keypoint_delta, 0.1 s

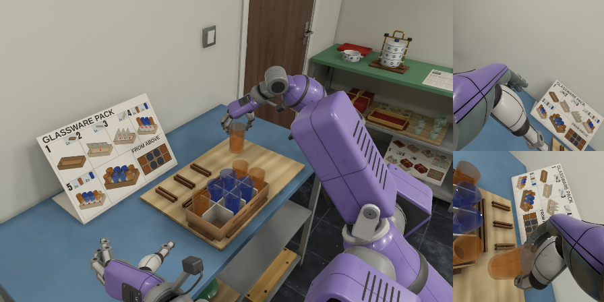R 54 594 1012, -6 95 32, -98 1 -21, 50, tips 15 12 124, 24 77 125, 6 77 125, -10 42 56. L -149 497 416, -7 33 94, 100 5 6, 96, tips 15 12 123, 21 -106 124, 4 -106 125, -13 -107 122. Base. Camera 815, 2 56 83, 100 -3 0

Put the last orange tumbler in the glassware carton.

R489486449487500497515500503t500515498i499491499m500493499r500500500 L500500500 B500500500
